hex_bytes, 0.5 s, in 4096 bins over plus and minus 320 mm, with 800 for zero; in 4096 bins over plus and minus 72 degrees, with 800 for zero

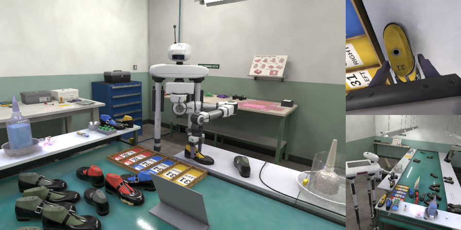R 154 553 1248, 1 100 0, 62 0 78, 67. Base. Camera 1326, 0 24 97, 100 -2 0

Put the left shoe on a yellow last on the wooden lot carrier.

8437D669D80080080063F800800800
